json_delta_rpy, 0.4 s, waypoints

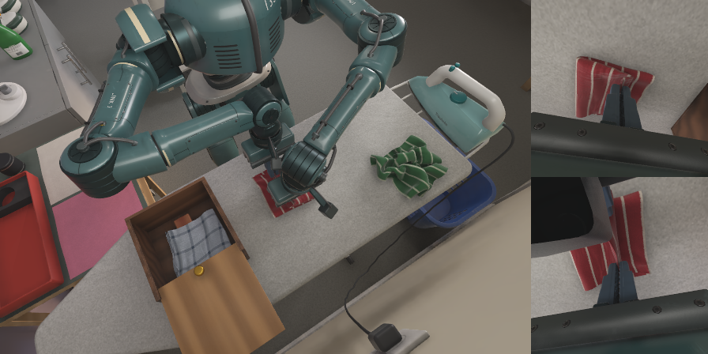R 367 -96 174, 16 -2 -99, -6 -100 1, 4. L 448 -97 177, -16 0 -99, -6 -100 1, 3. Base. Camera 660 -255 813, -40 19 -90, 52 85 -6

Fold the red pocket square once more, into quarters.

{"right": {"position": {"x": -3.6, "y": -24.6, "z": -30.3}, "rotation": {"roll": 0.8, "pitch": -0.1, "yaw": -0.4}, "grip": 0.06}, "left": {"position": {"x": -2.3, "y": -23.9, "z": -31.8}, "rotation": {"roll": 0.5, "pitch": 0.0, "yaw": 0.0}, "grip": 0.04}, "base": {"forward": -0.4, "left": -0.1, "turn_left": 0.0}}
